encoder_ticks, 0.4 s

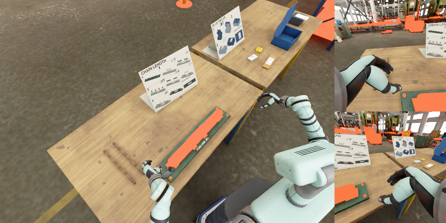R joints 18 57 27 129 92 -107 109, 468 -357 1051, 37 52 -77, 82 -57 0, 41, tips 13 12 105, 17 65 105, 4 66 106. L joints 15 64 23 130 90 -98 110, 469 347 1049, 36 -53 -77, -82 -57 0, 41, tips 12 -12 105, 18 -66 106, 4 -66 106. Torso joints 210. Base. Camera 169 466 1916, 50 -31 -81, -53 -85 0
2257,2702,2350,3520,3099,829,3284,41,13,12,105,17,65,105,4,66,106,2222,2779,2315,3527,3078,934,3300,41,12,-12,105,18,-66,106,4,-66,106,210,0,0,2048

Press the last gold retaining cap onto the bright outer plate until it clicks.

2258,2702,2346,3523,3097,829,3289,41,13,12,105,17,66,105,4,66,105,2222,2779,2315,3527,3078,934,3300,42,12,-12,105,18,-66,106,4,-66,106,210,0,0,2048
